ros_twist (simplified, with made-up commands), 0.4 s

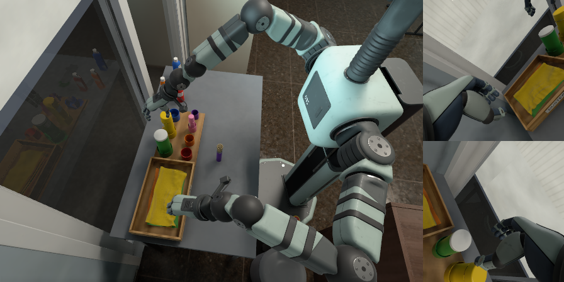R 658 -85 229, 4 -3 -100, 99 12 3, 57, tips 13 5 105, 17 75 105, 3 74 105, -10 76 102. L 564 277 257, 13 -5 -99, -96 25 -14, 24, tips 12 -21 104, 17 -58 105, 3 -58 105, -10 -58 102. Base. Camera 500 461 971, -5 -50 -87, -100 7 1

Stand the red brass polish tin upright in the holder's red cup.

right_twist: {linear: {x: -0.038, y: -0.155, z: 0.004}, angular: {x: 0.01, y: 0.02, z: -0.24}}
right_gripper: {position: 0.059}
right_thumb: {thumb_x: 0.000, thumb_y: -0.003, thumb_z: 0.000}
right_index: {index_x: 0.000, index_y: -0.002, index_z: 0.001}
right_middle: {middle_x: 0.000, middle_y: 0.003, middle_z: 0.000}
right_ring: {ring_x: 0.000, ring_y: 0.000, ring_z: 0.000}
left_twist: {linear: {x: 0.000, y: 0.000, z: 0.000}, angular: {x: 0.00, y: 0.00, z: 0.00}}
left_gripper: {position: 0.025}
left_thumb: {thumb_x: 0.000, thumb_y: 0.000, thumb_z: 0.000}
left_index: {index_x: 0.000, index_y: 0.000, index_z: 0.000}
left_middle: {middle_x: 0.000, middle_y: 0.000, middle_z: 0.000}
left_ring: {ring_x: 0.000, ring_y: 0.000, ring_z: 0.000}
cmd_vel: {linear: {x: 0.000, y: 0.000}, angular: {z: 0.000}}
